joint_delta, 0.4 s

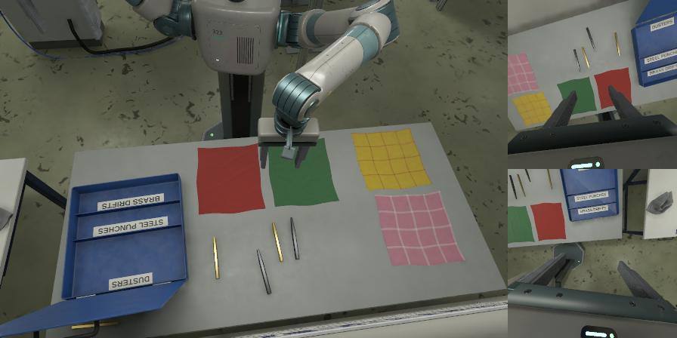R joints -10 140 42 86 -39 111 -150, 432 -369 1490, 0 0 -100, 0 -100 0, 128. L joints 135 22 -124 70 132 -94 44, 657 196 1336, 0 0 -100, 14 -99 0, 78. Torso joints 759. Base. Camera 1045 144 2045, -45 -2 -89, -11 99 4

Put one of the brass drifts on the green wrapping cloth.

R500500500499500501500500 L409535508544425580553489
